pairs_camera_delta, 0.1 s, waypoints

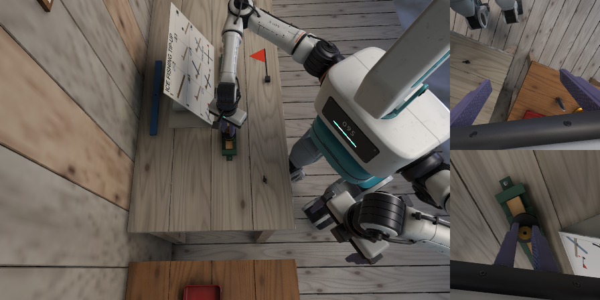R 14 -75 1123, 4 38 92, -85 -48 23, 23. L 271 206 718, 4 38 92, 51 78 -35, 128. Base. Camera 1074, -4 -38 -92

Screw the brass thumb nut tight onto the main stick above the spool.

R: position x=+1 y=-1 z=+0 rotation rx=+1.0 ry=+9.7 rz=+23.5 grip=-23 | L: position x=+1 y=+0 z=+0 | base forward=+0 left=+0 turn_left=+0.0
